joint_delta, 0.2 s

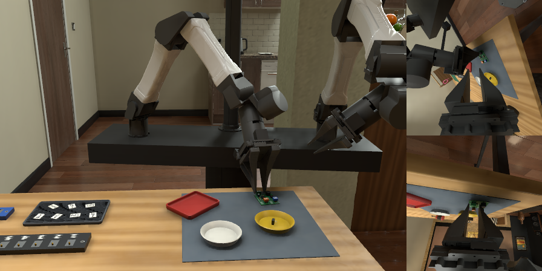R joints 57 33 104 8 116 33, 363 72 21, 64 18 -74, -27 96 0, 21. L joints -2 23 99 66 42 -25, 360 195 129, -7 -75 -66, 31 62 -72, 22. Camera 1150 1 379, -96 -8 -28, -8 100 0

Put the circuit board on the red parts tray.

R500500500499501500479
